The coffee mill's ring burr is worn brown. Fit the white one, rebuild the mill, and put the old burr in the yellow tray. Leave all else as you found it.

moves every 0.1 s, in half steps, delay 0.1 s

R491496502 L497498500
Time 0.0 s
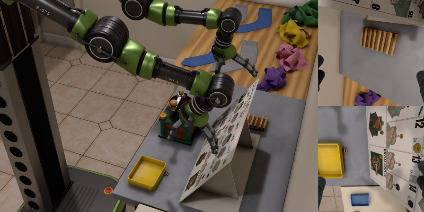C539 R522731484500600500594500467126t500425646i512574647m488574647e459644500 L569730572545588484417548529126t500575645i512426647m488426647e476667604

R494498505502494499500 L496498501498494501500
R493502511505486496500 L494498502495486504500
R495510522511470491500 L490496503489470506500
R497520534517452486500 L485496504483452511500
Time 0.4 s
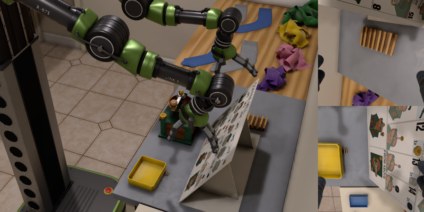C539 R522731485501600501596500471126t500425646i512574647m488574647e460643500 L569730572545588485415547525126t500575645i512426647m488426647e477667604

R499528545523438481500 L481494502480436517500
R501530554525426480500 L477494501480424519500
R501530561526422478500 L476492499481418521500
R505526566525418477500 L477492498484416521500
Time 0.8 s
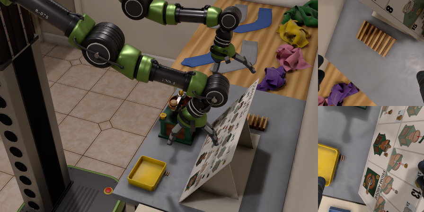C539 R523736492507599515600492504126t500425646i512574647m488574647e456650503 L567729572542590491409541490126t500575645i512426647m488426647e476667605

R506518573522418477500 L476492496485416523500
R509508583518416478500 L476492496485416523500
R510492593511416478500 L476490496485416523500
R511474608505414481500 L476490496485416523500
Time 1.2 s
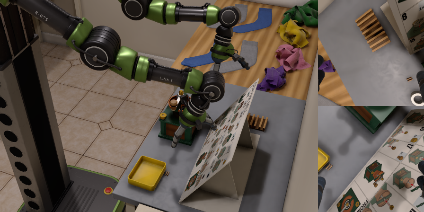C539 R524739504508595531587478545126t500425646i512574647m488574647e453656508 L563728572533595501420528446126t500575645i512426647m488426647e476668606

R510458616498414481500 L478490495485416523500
R508444623490414482500 L476490496485416523500
R501436624486414483500 L476490496485416523500
R494432622482416484500 L477492498485416526500
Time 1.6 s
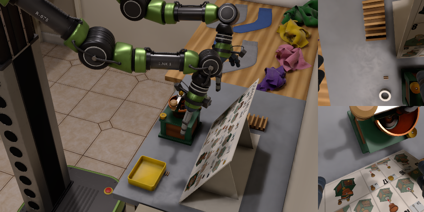C539 R526733522503595532554471579126t500425646i512574647m488574647e449662518 L560727571519598505451514414126t500575645i512426647m488426647e475670608

R482434611477416485500 L479492497486420524500
R471440599474418488500 L479492497487424521500
R456450585470418489500 L482494497488440517500
R446458576468420490500 L487494497492458512500
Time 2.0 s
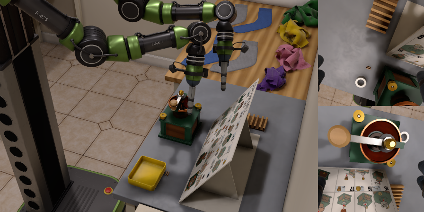C539 R524723540498598520510480597126t500425646i512574647m488574647e442668530 L557726571504600503491503400126t500575645i512426647m488426647e472672609

R446466563471428490500 L492494496495476507500
R453474549475438492500
R464482532482456494500
R478488518489474496500 L496500498500498500500
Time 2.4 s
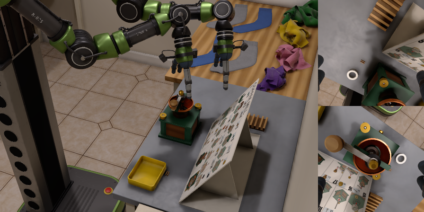C539 R516717549499600504471496596126t500425646i512574647m488574647e431675537 L556725570500600500505500400126t500575645i512426647m488426647e471673610

R488494507
hold
hold
hold
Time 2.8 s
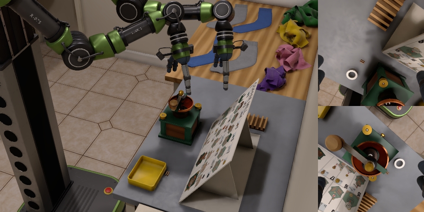C539 R515716551500600500464500593126t500425646i512574647m488574647e428677538 L556726570500600500506500400126t500575645i512426647m488426647e471673610

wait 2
R494498499 L494496499
R493498498 L494494499
hold
L496496498
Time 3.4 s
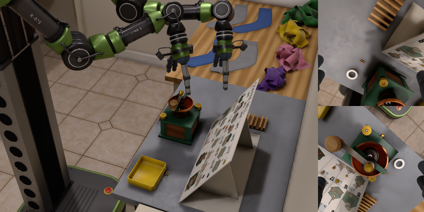C539 R514716551500600500464499593126t500425646i512574647m488574647e428677538 L555726570500600500506500400126t500575645i512426647m488426647e470673610

hold
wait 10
R499510498t500508500i500492500m500492500 Lt500491500i500509500m500509500
R502524499t500512500i500488500m500488500 Lt500488500i500512500m500512500
R504548499499498498500t500511500i500489500m500489500 Lt500489500i500511500m500511500
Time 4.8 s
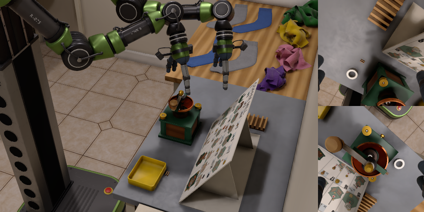C539 R514717551500600500464499593126t500426646i512572647m488572647e427677538 L555725570500600500506500400126t500574646i512428647m488428647e470673610

R506570498t500504500i500501500m500501500 Lt500489499i500511499m500511499
R507584496t500510501i500493501m500493501 Lt500489500i500511500m500511500
R506590498t500502500i500497500m500497500 Lt500489500i500511500m500511500
R504586499t500503499i500497499m500497499 Lt500488500i500512500m500512500
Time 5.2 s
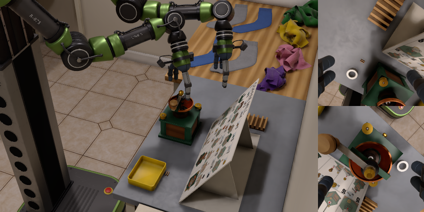C539 R515726551500600500463500593110t500437646i512564647m488564647e427677538 L555725570500600500506500400098t500558646i512443647m488443647e470673610

R502576499t500498499i500502499m500502499 Lt500488498i500512497m500512497
R499560498t500514501i500491501m500491501 Lt500489494i500512493m500512493
R496542498t500499500i500499500m500499500 Lt500488488i500513487m500513487
R496524498500500500500t500508501i500494501m500494501 Lt500488486i500512487m500512487
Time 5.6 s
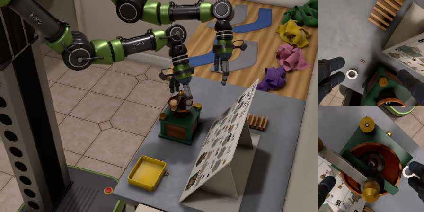C539 R516739551500600500463500593101t500442646i512560647m488560647e428677538 L555725570500600500506500400069t500544644i512458644m488458644e470673610

Rt500493499i500503499m500503499 Lt500491492i500506495m500506495
Lt500493498i500504499m500504499
Rt500496499i500499499m500499499 Lt500499497i500501497m500501497
Rt500498499i500497499m500497499 Lt500497498i500502498m500502498
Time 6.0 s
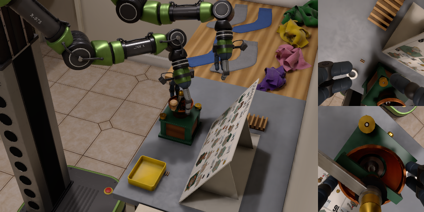C539 R516742551500600500463500593098t500442646i512557647m488557647e428676538 L555725570500600500506500400046t500532632i512468634m488468634e470673610

Ri500496500m500496500 Lt500488494i500509497m500508497
Rt500499500i500495500m500495500 Lt500500499i500500499m500500499
Ri500495500m500495500 Lt500502500i500500499m500500499
Ri500499500m500495500
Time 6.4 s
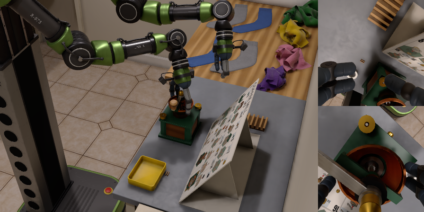C539 R516742551500600500463500593097t500440645i512554647m488554647e428676538 L555725570500600500506500400033t500524628i512474631m488474631e470673610

Rt500506501i500497501m500497501
Rt500519501i500488501m500488501
Rt500533498i500476499m500477499
Rt500539494i500469497m500469497
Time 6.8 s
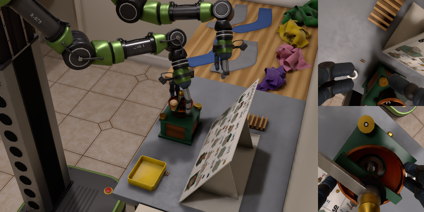C539 R516742551500600500463500593090t500445646i512552647m488552647e428676538 L555725570500600500506500400042t500530630i512471631m488471631e470673610

Rt500537495i500469497
Rt500538493i500466495m500466495
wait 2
R499494498i500466496
R497490497
R497482497
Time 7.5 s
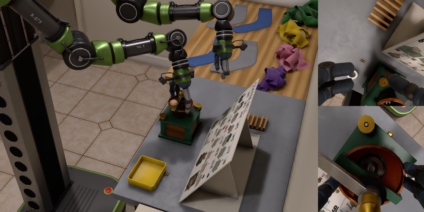C539 R516742551500600500463500593086t500448645i512551647m488551647e428676538 L555725570500600500506500400042t500530630i512471631m488471631e470673610

R497474497 L495498497
R495458497 L482504491
R489452493 L465514482
R475442479 L438528468
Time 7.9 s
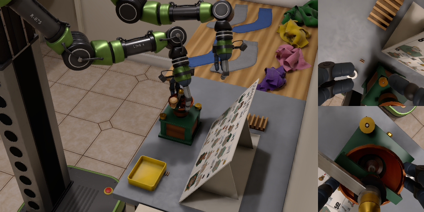C539 R516739550500600500463500593086t500448645i512551647m488551647e428677538 L554726570500600500506500400042t500530630i512471631m488471631e470674610

R454438463 L412542456
R432444442 L390552445
R413458426 L376558441
R403480420 L371560438
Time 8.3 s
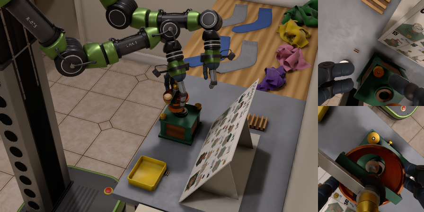C539 R510730545500600500463500593086t500448645i512551647m488550647e422681535 L541733563500600500506500400042t500530630i512471631m488471631e460679610

R401498418 L372560440
R414510431 L386554447
R434512445 L406546456
R460510468 L436532470
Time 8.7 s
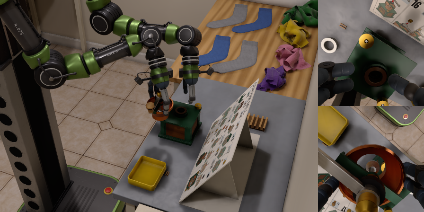C539 R495730532500600500463500593086t500448645i512551647m488550647e407687528 L522742553500600500506500400042t500530630i512471631m488471631e446686610

R480504485 L463518484
L482508494
R497498500
hold
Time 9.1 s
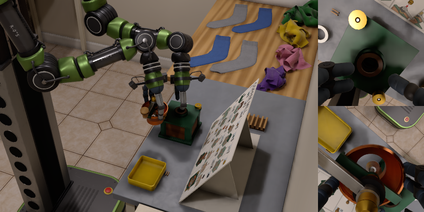C539 R492731529500600500463500593086t500448645i512551647m488550647e402689526 L516745550500600500506500400042t500530630i512471631m488471631e440688611

hold
L497504503
L497514503
L497528505
L497536505
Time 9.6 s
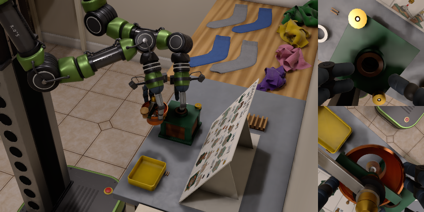C539 R492731529500600500463500593086t500448645i512551647m488550647e402689526 L516746550500600500506500400042t500530630i512471631m488471631e440688611

L497536505
L497532503
hold
L497510500
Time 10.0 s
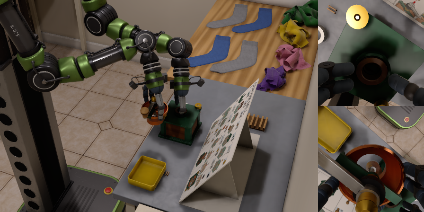C539 R492731529500600500463500593086t500448645i512551647m488550647e402689526 L516752551500600500506500400042t500530630i512471631m488471631e440688611

hold
hold
hold
Lt500495500i500505500m500505500
hold
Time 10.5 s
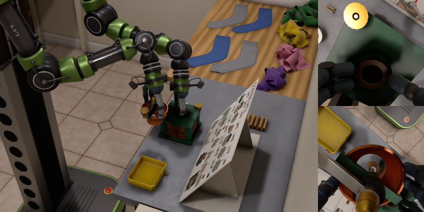C539 R492731529500600500463500593086t500448645i512551647m488550647e402689526 L516753551500600500506500400042t500530630i512471631m488471631e440688611

Lt500495500i500505500m500505500
Lt500495500i500505500m500505500
Lt500495500i500505500m500505500
Lt500495500i500501500m500502500
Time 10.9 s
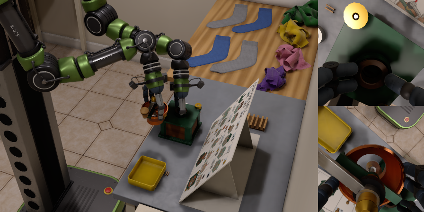C539 R492731529500600500463500593086t500448645i512551647m488550647e402689526 L516753551500600500506500400032t500525630i512476631m488476631e440688611

Lt500499499i500501499m500501499
Lt500496498i500504498m500503498
Lt500493496i500506497m500506497
Lt500491496i500508497m500507497
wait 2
L498498501
L498492501
L498484501
